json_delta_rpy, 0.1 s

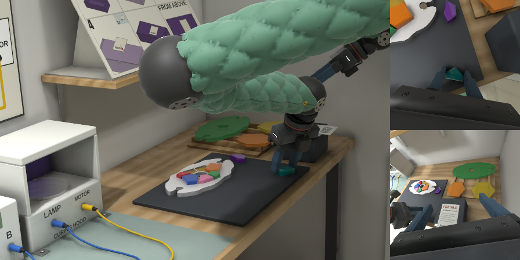R 496 -382 188, 77 24 -59, 21 -97 -11, 110. L 520 -148 30, 30 -25 -92, -65 -76 0, 42. Camera 175 1313 578, 35 -89 -29, -93 -35 -4

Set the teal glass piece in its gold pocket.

{"left": {"position": {"x": 0.0, "y": -0.3, "z": 7.9}, "grip": 0.29}}
